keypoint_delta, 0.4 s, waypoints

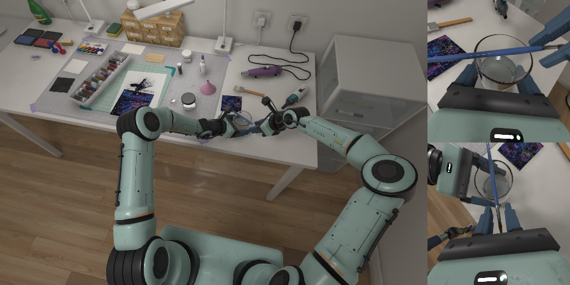R 174 753 482, -42 83 37, 67 0 75, 28. L 126 804 528, 76 50 41, 48 0 -88, 78. Camera 841, 0 88 48, 100 0 0

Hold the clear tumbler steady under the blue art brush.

R502496498500500500500500500 L500500500495500509505500491
